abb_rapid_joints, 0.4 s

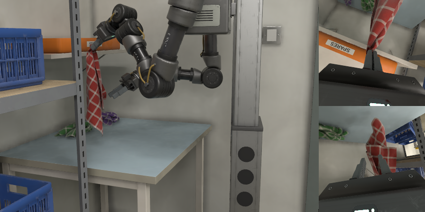R joints -9 2 -9 113 -37 -41 11, 463 -62 988, 66 55 -50, -64 77 0, 36. L joints 16 -4 -29 133 -8 -94 29, 503 35 1204, 75 -34 -57, 27 94 -20, 2. Torso joints 945. Base. Camera -79 1489 1236, 21 -96 -18, -98 -21 -1
T_ROB_R: MoveAbsJ [-8.6,2.3,-8.9,113.0,-36.8,-41.4,10.6], vmax, fine, tool0;
T_ROB_R: g_MoveTo 36.5;
T_ROB_L: MoveAbsJ [16.2,-3.5,-28.8,133.3,-8.4,-94.4,28.8], vmax, fine, tool0;
T_ROB_L: g_MoveTo 2.4;
Set_torso [944.9];
Set_base [0.0,0.0,0.0];

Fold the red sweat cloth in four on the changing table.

T_ROB_R: MoveAbsJ [-6.6,0.8,-9.7,109.9,-35.3,-40.8,8.8], vmax, fine, tool0;
T_ROB_L: MoveAbsJ [16.1,-3.6,-28.7,133.2,-8.2,-94.3,28.6], vmax, fine, tool0;
T_ROB_L: g_MoveTo 3.2;
